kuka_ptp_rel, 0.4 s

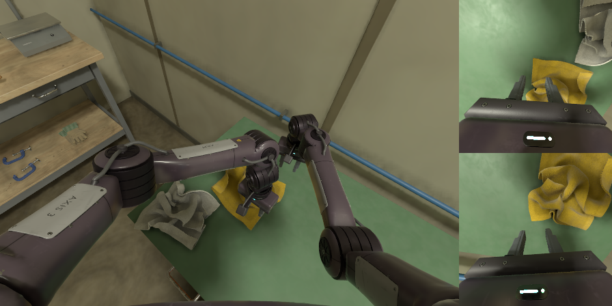R joints 31 0 1 59 -12 -89 36, 604 -218 957, 0 0 -100, 42 91 0, 41. L joints 64 -5 -93 60 -76 -21 113, 438 -83 958, 0 0 -100, 65 76 0, 40. Torso joints 939. Base. Head 0 52. Camera 133 -2 1643, 61 0 -79, 0 -100 0

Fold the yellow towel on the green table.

R: PTP_REL {A1 0.06, A2 0.04, A3 0.24, A4 0.38, A5 -1.34, A6 -0.47, A7 1.11}
L: PTP_REL {A1 0.45, A2 0.01, A3 -0.21, A4 0.29, A5 -0.16, A6 0.44, A7 0.40}
SET_torso({t1 -26.1})
